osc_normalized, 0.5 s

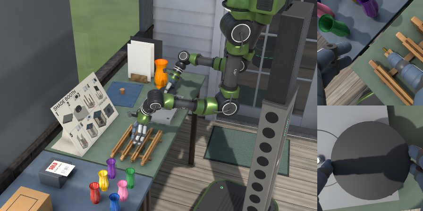R 577 -123 902, 34 3 -94, 10 -100 1, 102, tips 0 -60 146, 12 59 147, -12 58 146. L 427 494 987, 9 49 -87, 74 -62 -27, 52, tips 0 34 145, 12 -34 146, -12 -34 146. Base. Camera -377 1708 2123, 41 -73 -54, -87 -49 1

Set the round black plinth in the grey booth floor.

[-0.029, 0.445, -0.057, 0.004, 0.004, 0.087, -0.38, 0.000, 0.000, 0.000, 0.000, 0.000, 0.000, 0.000, 0.000, 0.000, 0.001, 0.005, -0.003, 0.000, 0.000, 0.000, 0.33, 0.000, -0.012, -0.005, 0.000, 0.008, -0.001, 0.000, 0.008, -0.001, 0.000, 0.000, 0.000]
